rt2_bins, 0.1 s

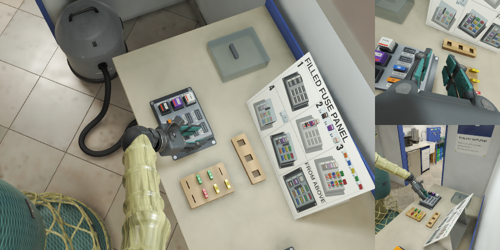R 724 -35 115, 74 -6 -67, -9 -100 0, 36. Camera 495 -358 1297, 18 29 -94, 88 -47 2

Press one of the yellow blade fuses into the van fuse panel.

0 128 108 128 128 129 128 173
